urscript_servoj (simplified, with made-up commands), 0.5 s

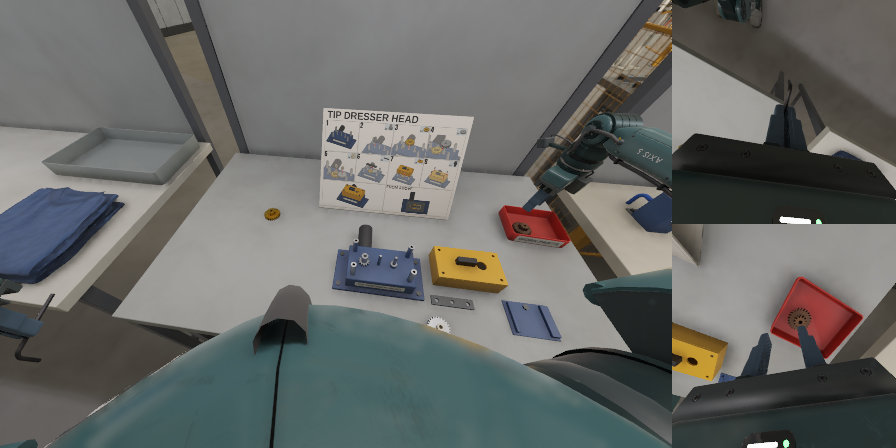R joints 66 74 -71 61 -93 81 -35, 437 -615 971, 4 0 -100, 34 -94 1, 38. L joints 91 103 -89 129 -89 91 -154, 276 422 1048, 0 0 -100, -1 100 0, 4. Torso joints 475. Base. Head -10 50. Camera 105 -13 1398, 63 -11 -77, -17 -99 0
right: servoj([1.1514, 1.2974, -1.2362, 1.0597, -1.6181, 1.4174, -0.6032])
right: rq_move(167)
left: servoj([1.5832, 1.8023, -1.5580, 2.2509, -1.5521, 1.5936, -2.6877])
left: rq_move(246)
set_torso([0.475])
set_base([0.000, 0.000, 0.0000])
set_head([-0.1733, 0.8731])

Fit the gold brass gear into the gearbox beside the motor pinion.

right: servoj([1.1032, 1.3250, -1.2139, 1.4930, -1.6451, 1.3203, -0.1996])
left: rq_move(254)
set_base([0.000, 0.000, -0.0003])
set_head([-0.1749, 0.8720])
